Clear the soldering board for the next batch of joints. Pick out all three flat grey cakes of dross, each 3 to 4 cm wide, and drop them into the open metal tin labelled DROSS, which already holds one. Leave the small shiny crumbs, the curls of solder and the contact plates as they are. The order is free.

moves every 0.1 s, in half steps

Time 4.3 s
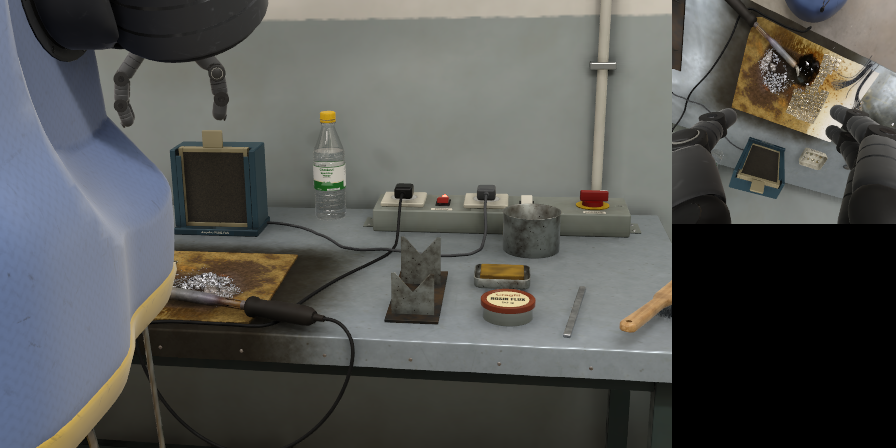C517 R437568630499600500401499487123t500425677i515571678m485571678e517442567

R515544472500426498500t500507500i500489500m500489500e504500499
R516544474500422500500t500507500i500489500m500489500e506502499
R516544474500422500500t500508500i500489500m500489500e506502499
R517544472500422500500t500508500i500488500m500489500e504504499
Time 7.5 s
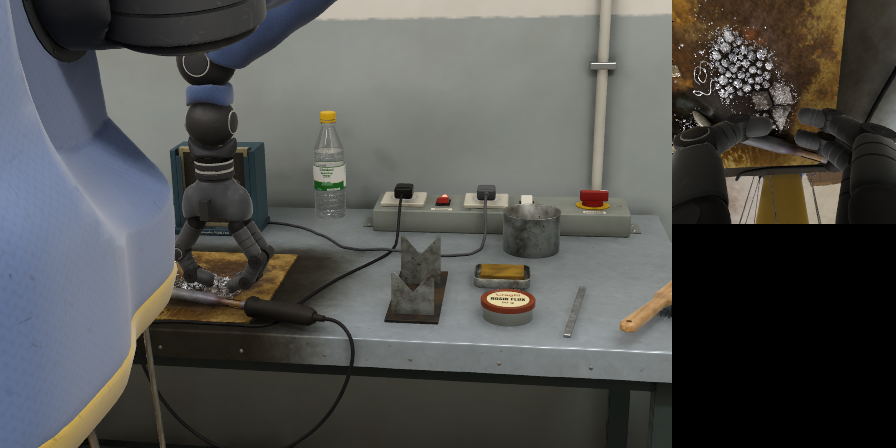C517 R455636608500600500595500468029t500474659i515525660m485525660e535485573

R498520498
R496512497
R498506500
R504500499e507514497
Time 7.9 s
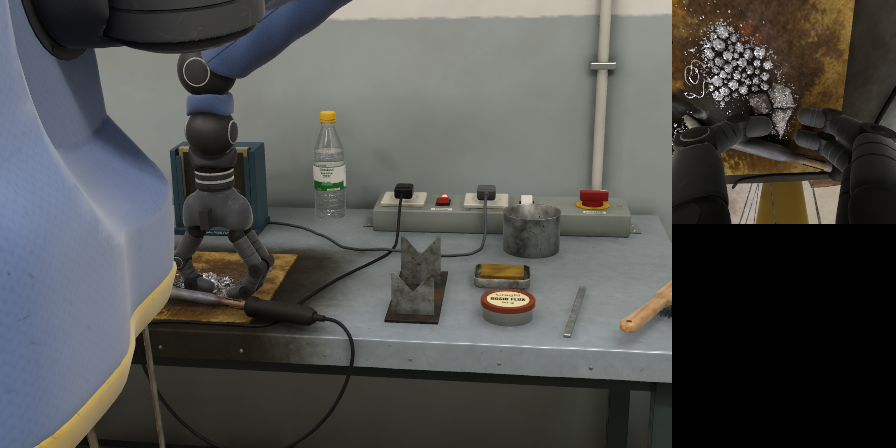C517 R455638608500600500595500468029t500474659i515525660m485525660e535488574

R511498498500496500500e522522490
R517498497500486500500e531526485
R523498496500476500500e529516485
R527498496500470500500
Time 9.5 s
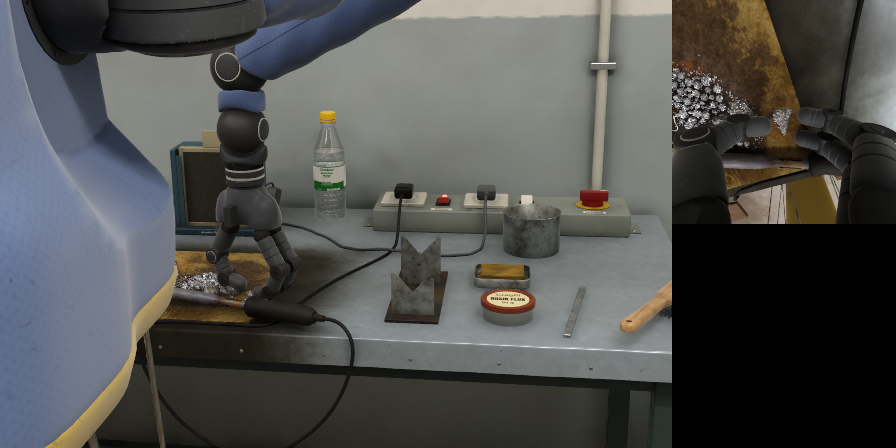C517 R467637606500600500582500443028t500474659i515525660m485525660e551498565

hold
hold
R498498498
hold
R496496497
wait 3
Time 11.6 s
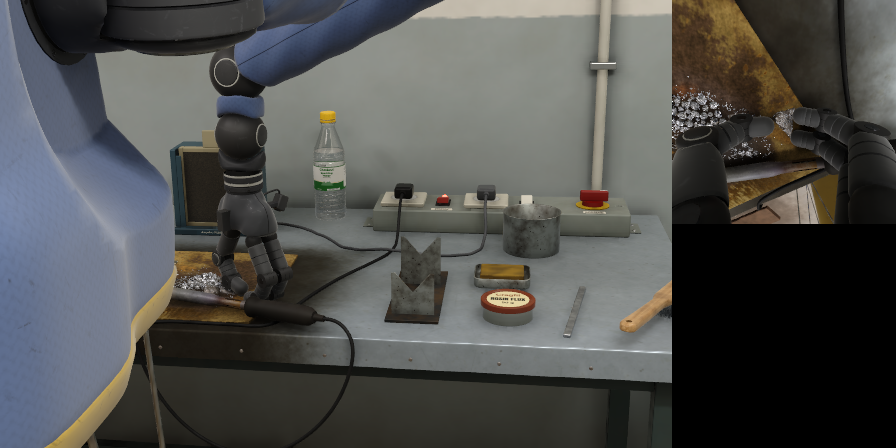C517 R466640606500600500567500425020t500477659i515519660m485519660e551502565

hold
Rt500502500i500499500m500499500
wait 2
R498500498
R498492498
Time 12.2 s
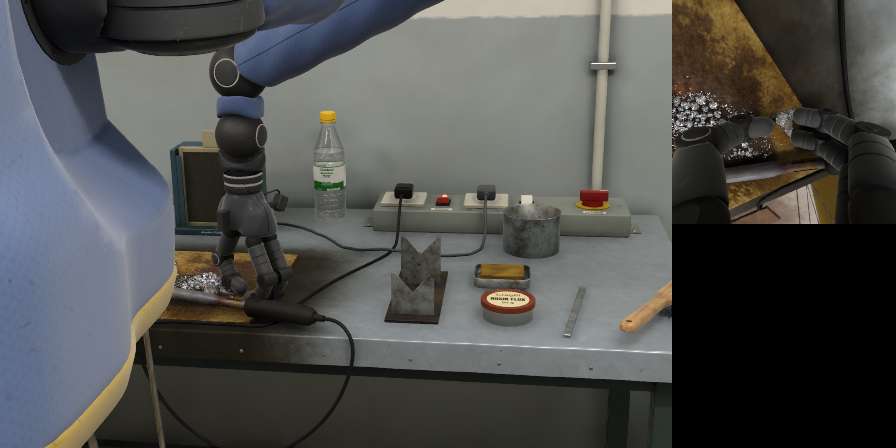C517 R466640606500600500567500425020t500477658i515519659m485519659e551502565

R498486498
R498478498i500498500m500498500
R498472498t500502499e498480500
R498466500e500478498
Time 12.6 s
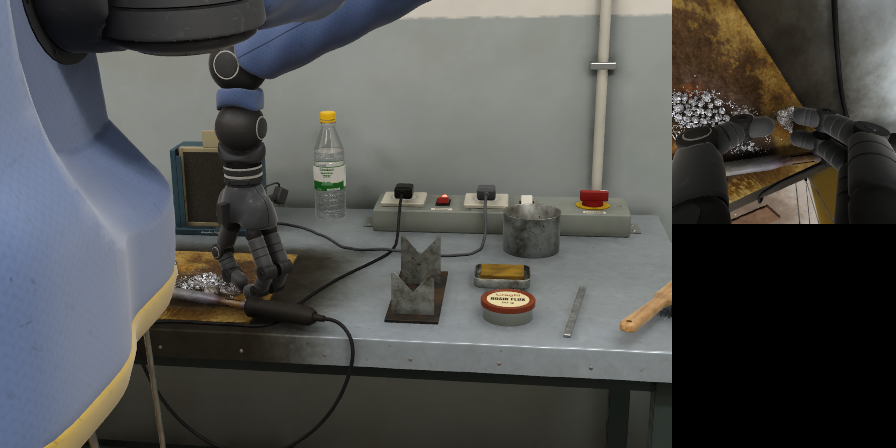C517 R466636606500600500567500426018t500478658i515518660m485518660e551499565

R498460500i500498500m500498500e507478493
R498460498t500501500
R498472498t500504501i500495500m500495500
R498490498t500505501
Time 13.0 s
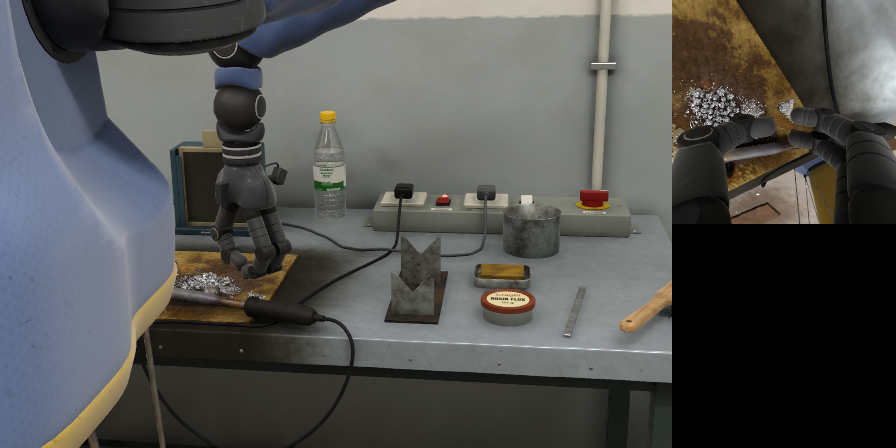C517 R466629606500600500567501426014t500480658i515516660m485516660e552494564

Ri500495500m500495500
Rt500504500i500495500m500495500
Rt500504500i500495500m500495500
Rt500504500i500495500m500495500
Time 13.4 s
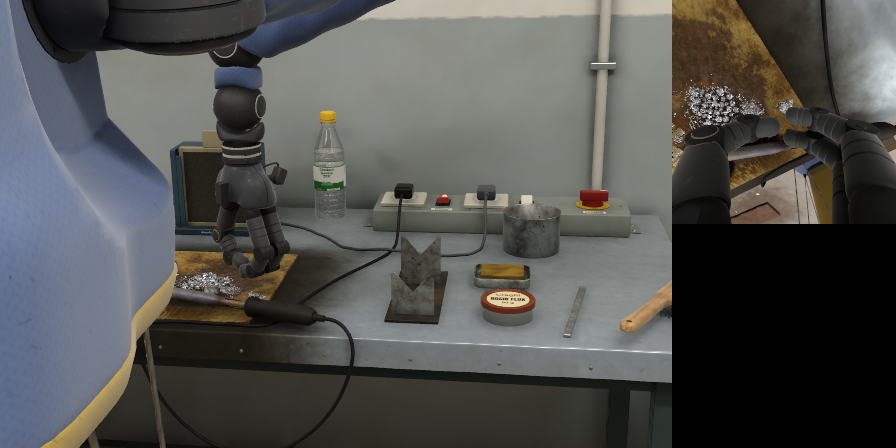C517 R466629606500600500567500426003t500485659i515510660m485510660e552495564

Rt500504500
Rt500494500i500510500m500510500
Rt500484501i500519500m500519500
hold
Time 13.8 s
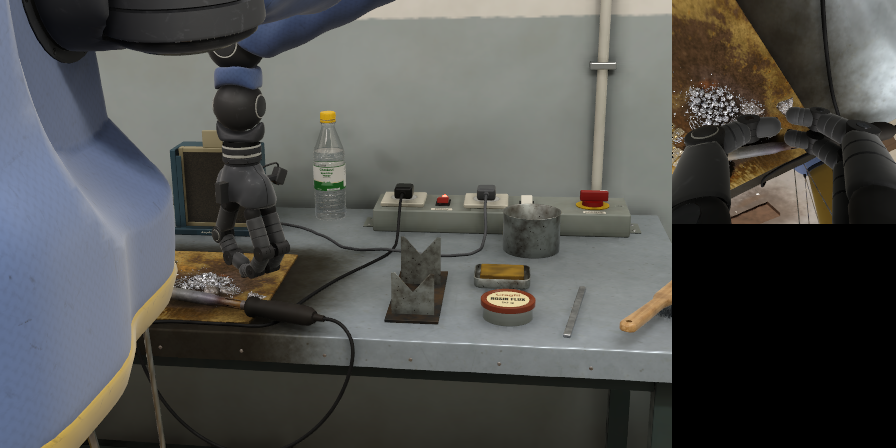C517 R466629606500600500567500426011t500482659i515515660m485515660e552495564

hold
Rt500497499
hold
hold
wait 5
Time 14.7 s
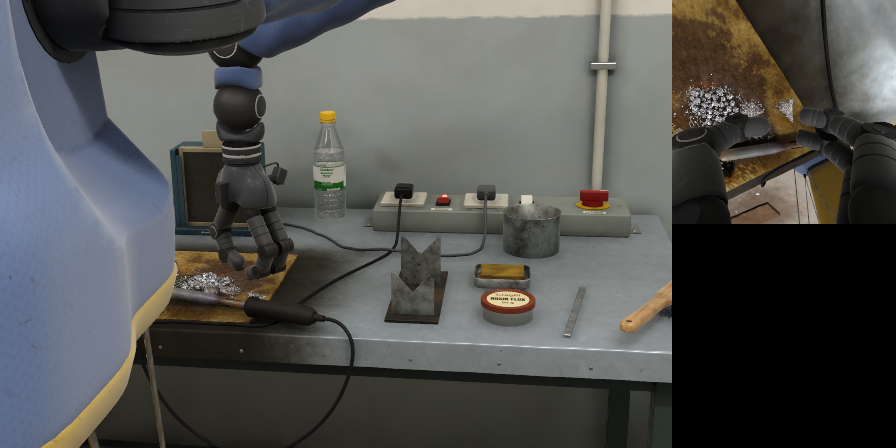C517 R466629606500600500567500426032t500472659i515526660m485526660e552495564

R501512496t500502500i500498500m500498500
R503528496
R503534496500502500500t500502500
R503532496
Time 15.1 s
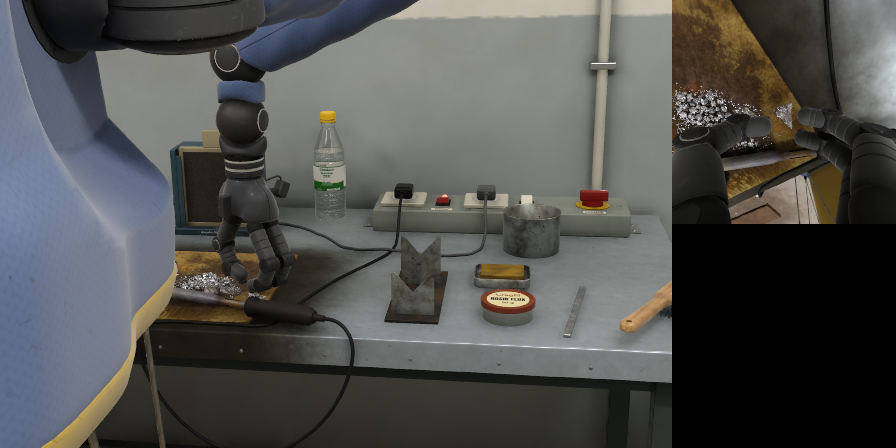C517 R467635606500600500566500425028t500474659i515525660m485524660e552498564

R501528496
R498520498
R496510499
R496506499
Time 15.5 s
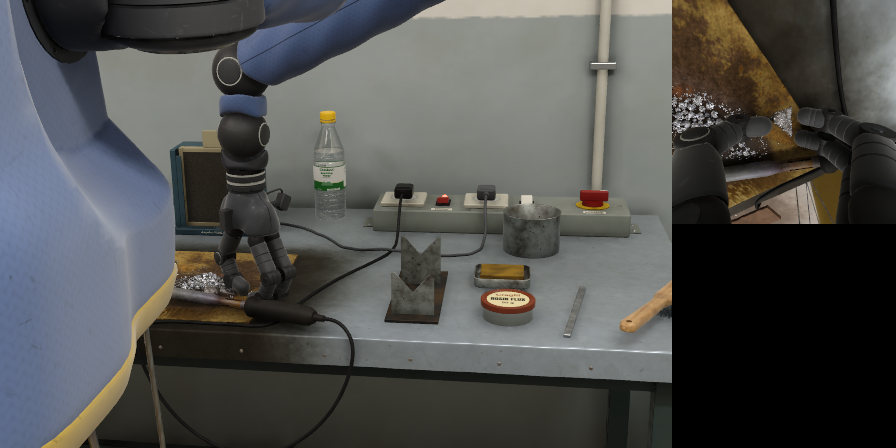C517 R467639605500600500566500425028t500474659i515524660m485524660e552502564

R498506500
R498506500
R498508498t500503500i500496500m500496500
hold
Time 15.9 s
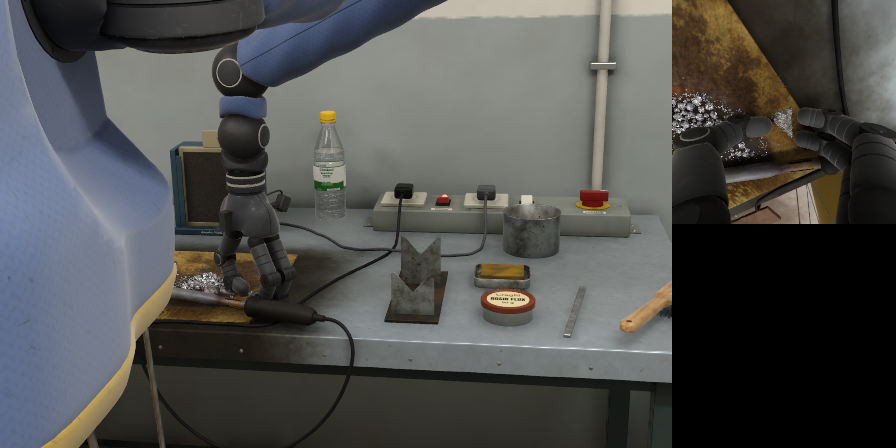C517 R467640605500600500566500425026t500475658i515523659m485523659e552502565

hold
Rt500503501i500496501m500496501
Rt500503501i500496501m500496501
Rt500503501i500496501m500496501
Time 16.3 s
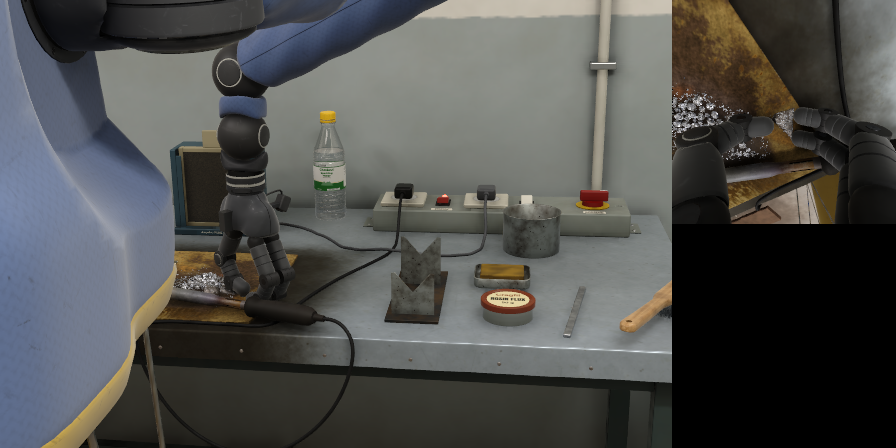C517 R467640606499600500566501425021t500477658i515520660m485520660e552502565

Rt500504500i500495500m500495500
Rt500499500i500500501m500500501
Rt500501499i500499499m500499499
hold
Rt500502500i500499500m500499500
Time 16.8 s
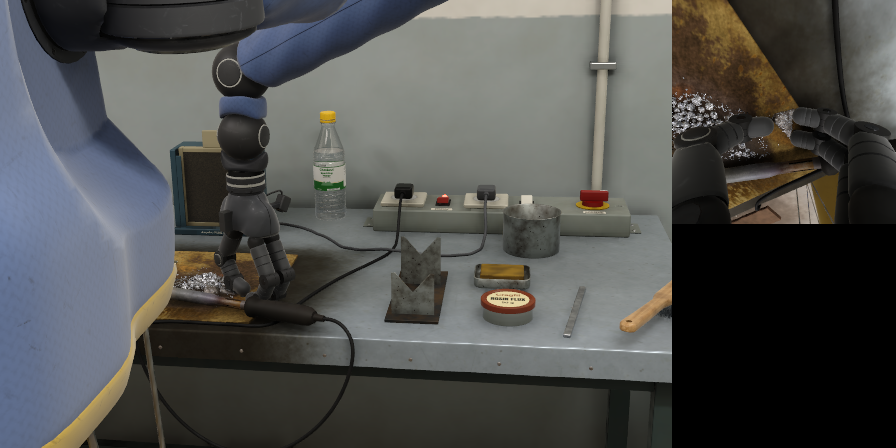C517 R467640605500600500566500425020t500477658i515519659m485519659e552503565

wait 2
R498504498
R498500498
R498498498
R498494498
R498488498i500498500
R498480498t500502499m500498499
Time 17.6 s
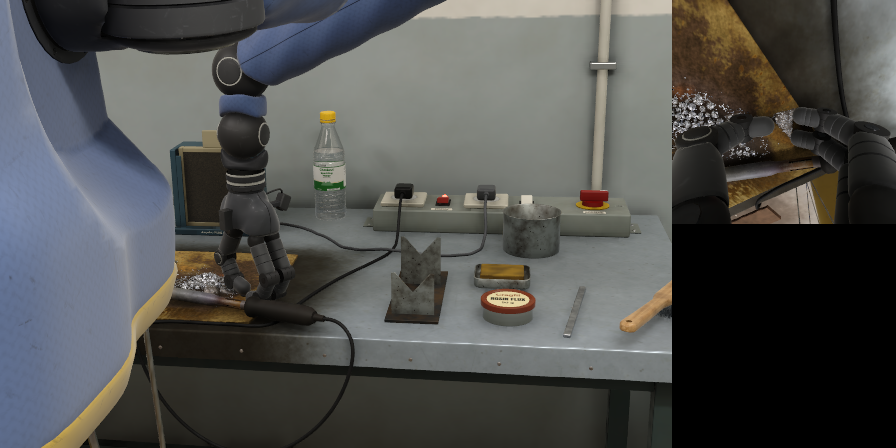C517 R467639605500600500566500425020t500477659i515519660m485519660e552502564

R498472498
R498466500i500498499e500474498
R498458500e498474498
R498458498e501478496
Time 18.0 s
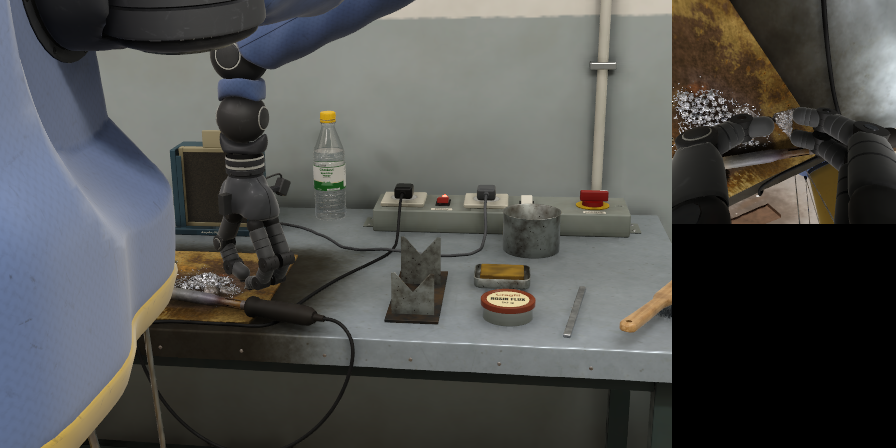C517 R467632605500600500566500425020t500477659i515519660m485519660e553497564

R500472498e505488495
hold
hold
hold
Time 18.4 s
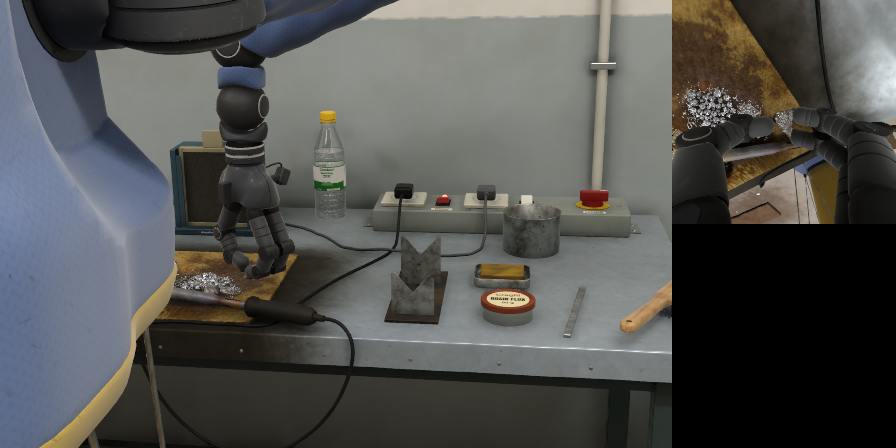C517 R467629605500600500566500425020t500477659i515519660m485519660e553495563

R513480504
R532460514500498498500
R555444521500494498500
R570438528500490500500
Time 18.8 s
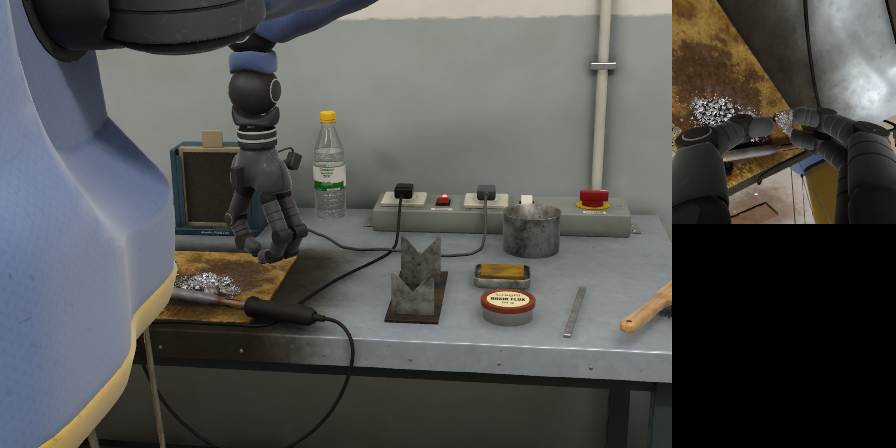C517 R474621609500600500568500426020t500477659i515519660m485519660e558490559

R582444532500488500500
R587454537500486500500e533468461
R591466538498482500500
R593476538498480498500
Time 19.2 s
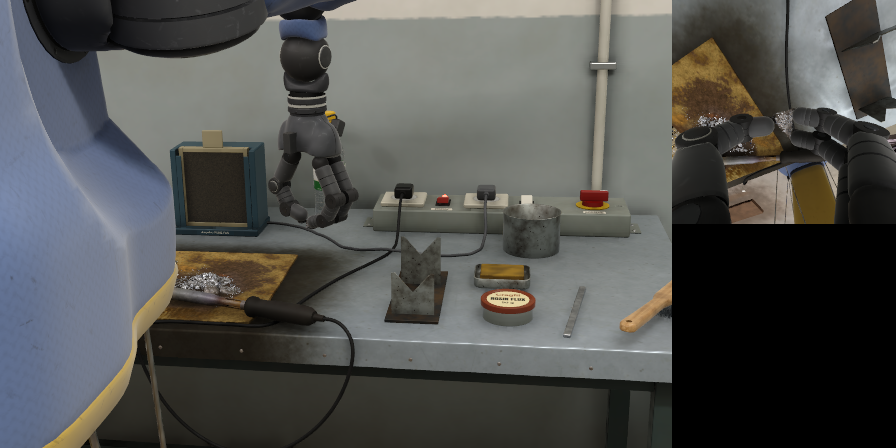C517 R491612616499600500574500433020t500477659i515519660m485519660e566482550

R595486538500480498500
R595494538500480498500
R597498539500480498500
R597496541502480500500e513496484
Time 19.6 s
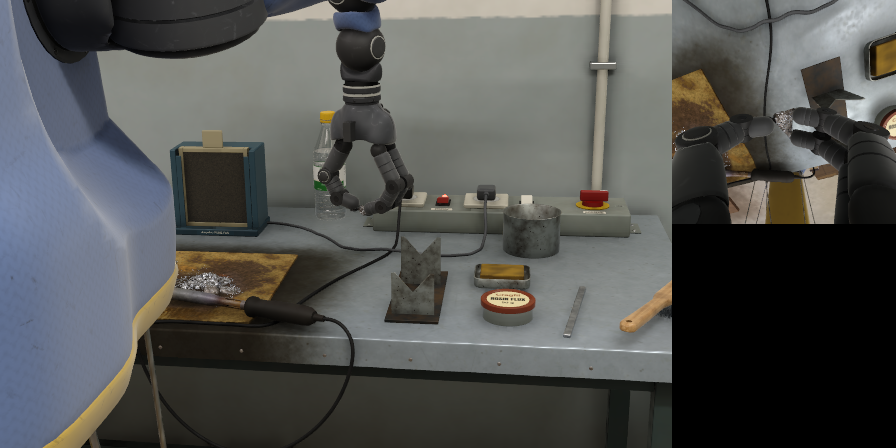C517 R513610625500600499584500446020t500477659i515519660m485519660e571482544

R595496538502480500500
R595494538500480498500
R595496536500480498500
R595496538502480498500
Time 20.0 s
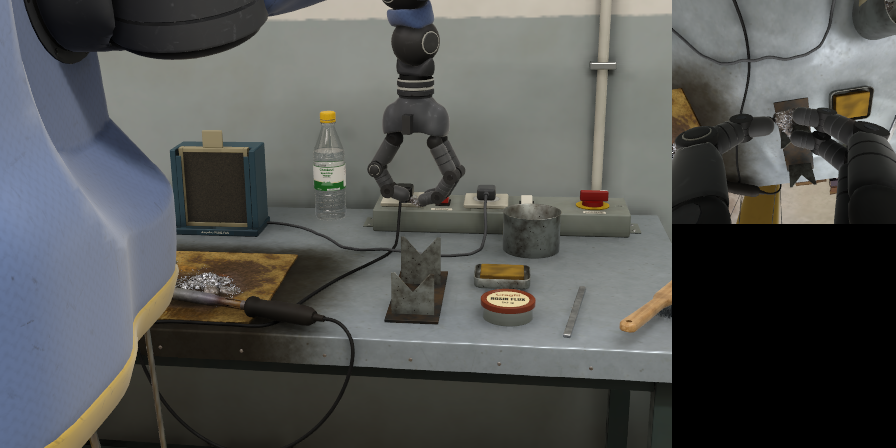C517 R537610635499600499592500462020t500477659i515519660m485519660e573480542

R595498538502480498500
R593500538500478498500
R595502538500478498500e482508523
R595506540502480498500e479512527
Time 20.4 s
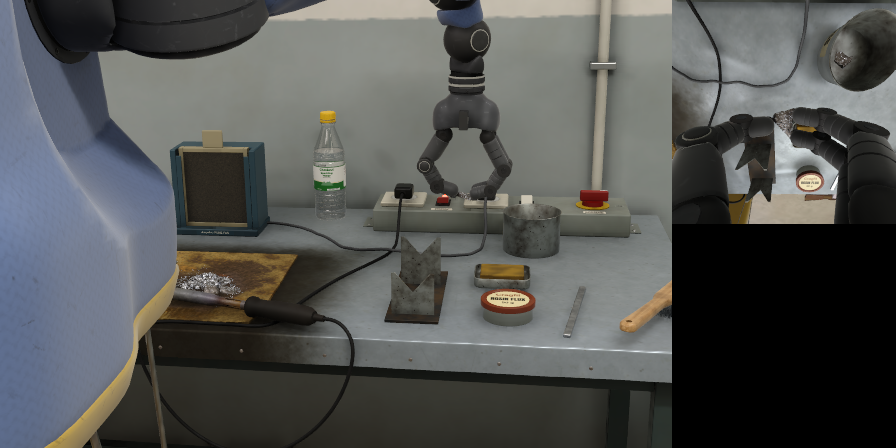C517 R559611644499600499597501478020t500477659i515519660m485519660e571481545

R593512540502482498500
R591518538500484498500
R582520532500488498500
R568522528503490496500
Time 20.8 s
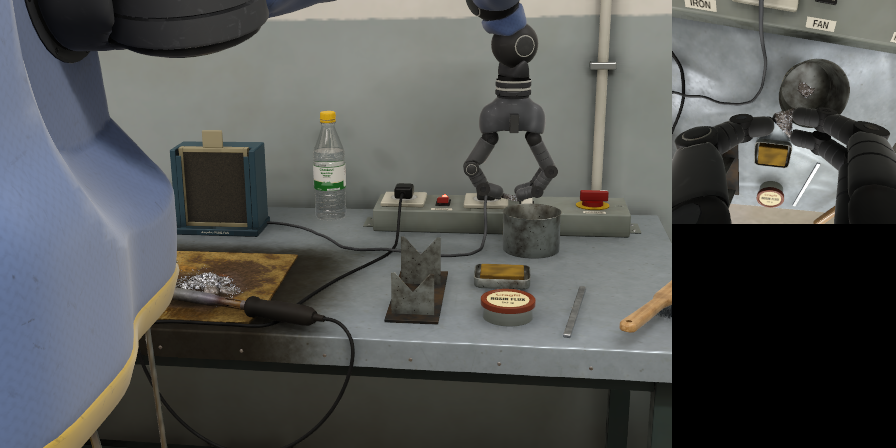C517 R578615652499600499599501489020t500477659i515519660m485519660e565486552

R551518521503494496500
R534512514502496498500
R515504507
hold
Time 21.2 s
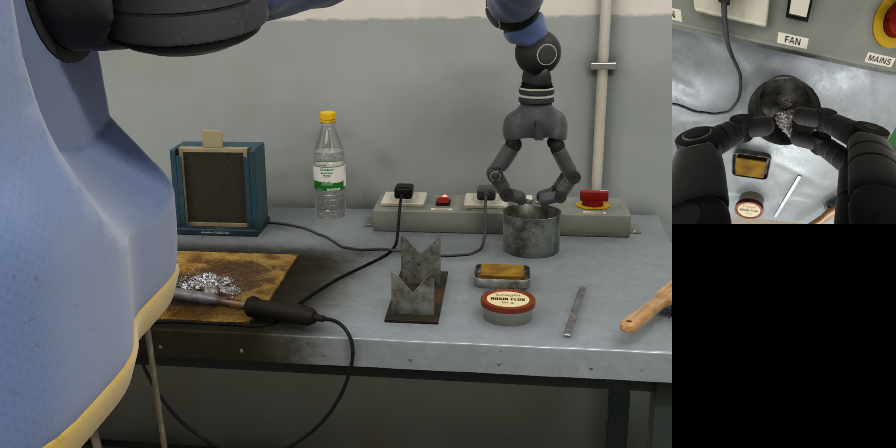C517 R589619657499600500600500494020t500477659i515519660m485519660e562491556

R496496497
hold
Rm500499500
Rt500501500i500499500
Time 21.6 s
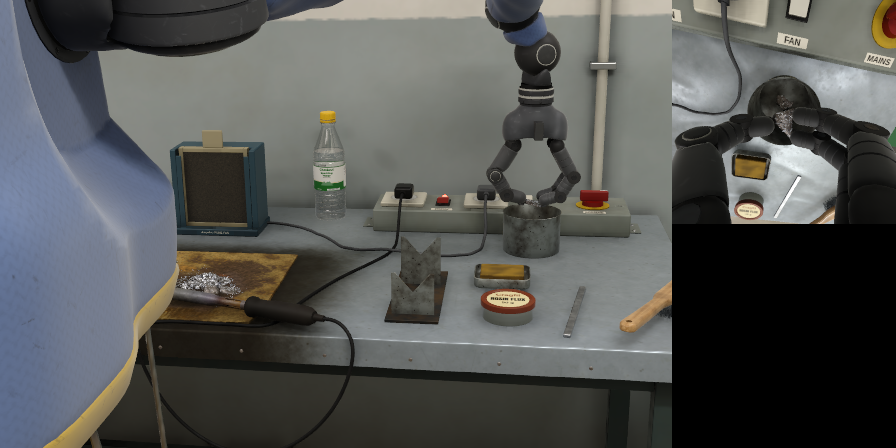C517 R589619657500600500600500493020t500477659i515519660m485519660e562491556

Rt500499500i500501500m500501500
Rt500497500i500502500m500502500
Rt500496500i500504500m500504500
Rt500496500i500506500m500506500
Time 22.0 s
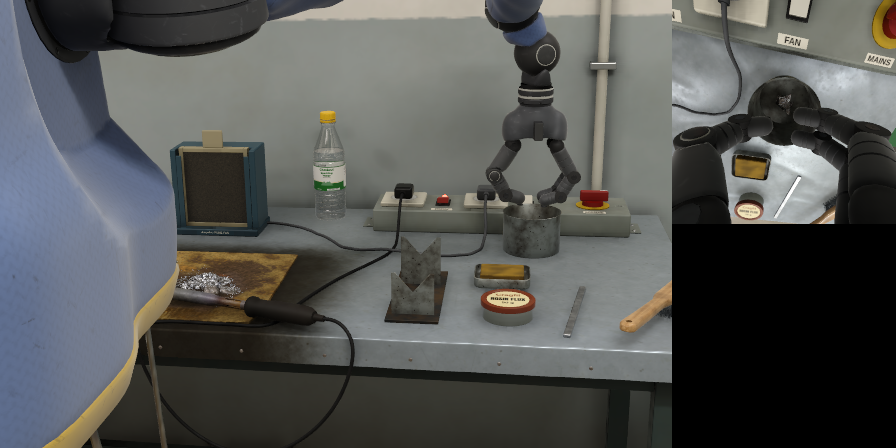C517 R589619657500600500600500493022t500475659i515520660m485520660e562491556

R498496498t500498500
hold
hold
hold
R494494497t500501500
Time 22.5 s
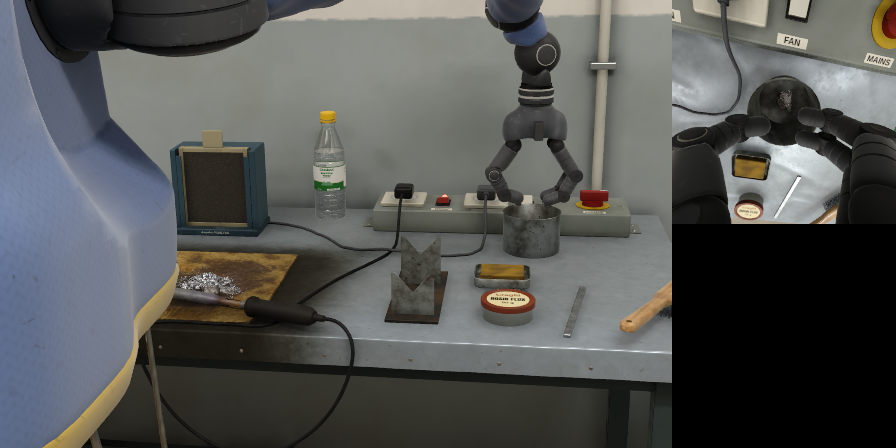C517 R589619657500600500600500493030t500472659i515525660m485525660e562491556

R477484492
R456472484500498500500
R431466476500494500500
R414464471500492500500
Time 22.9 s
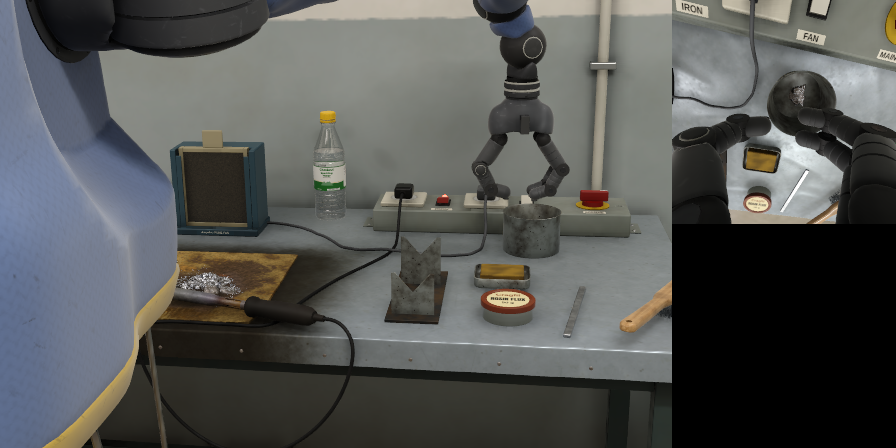C517 R580614654500600501600500496030t500473659i515525660m485525660e565485551

R404472468498490500500
R402480467498488500500
R400488469500484502500
R400494469500482502500
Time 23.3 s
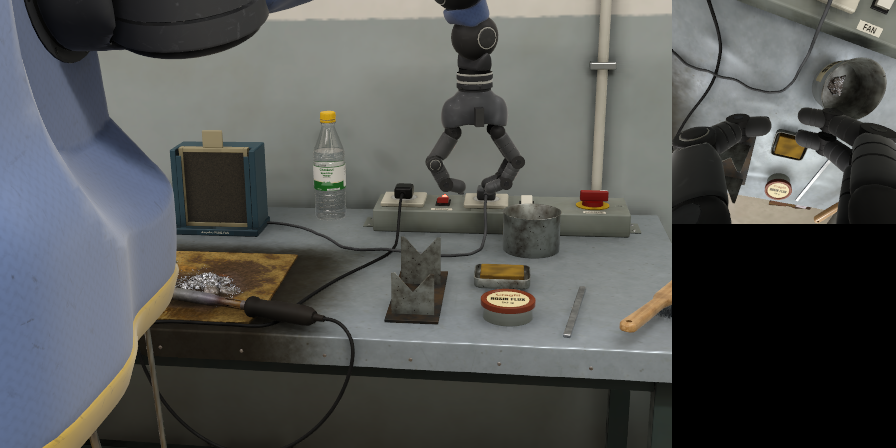C517 R561610648501600501600499503030t500473659i515525660m485525660e568478547

R402496469498480502500
R400496469498480502500
R400496469500482502500e488492510
R400498469500482500500e484490513
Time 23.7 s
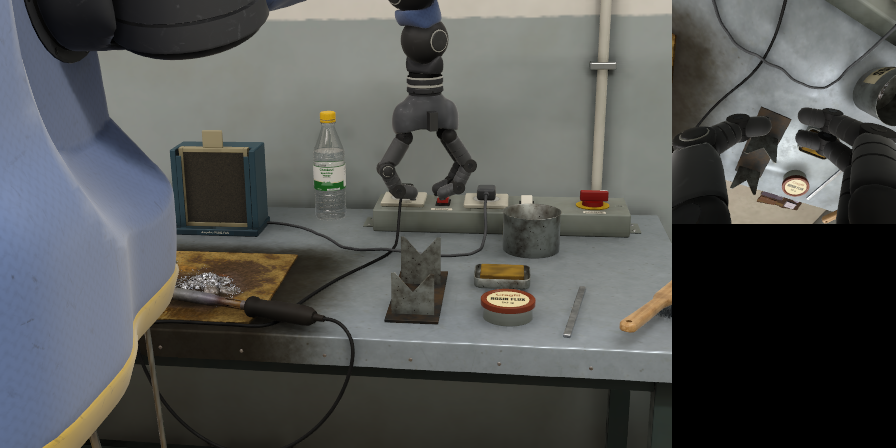C517 R540610641501600500598499518030t500473659i515525660m485525660e567475547

R402498467500480500500e481492517
R402496469498480502500
R400496469498480502500
R400498469500482502500
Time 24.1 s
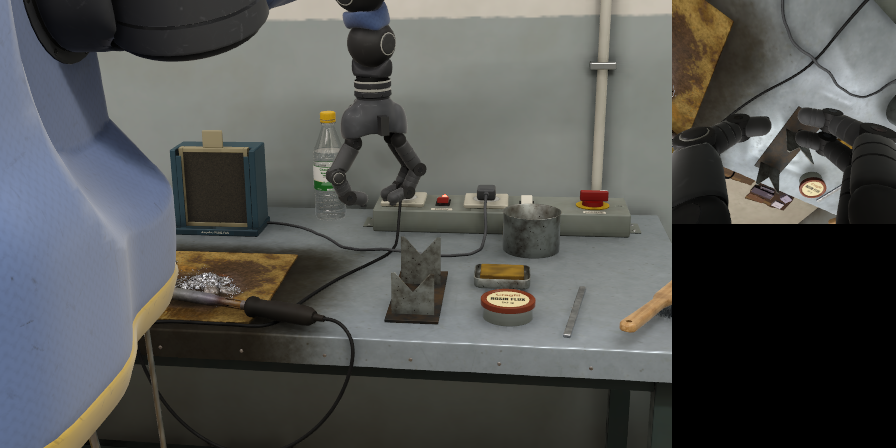C517 R515610634501600500594499534030t500473659i515525660m485525660e562472550

R402498467500482502500
R402498467500480502500
R400500469500480500500
R400502469500482500500e458496535
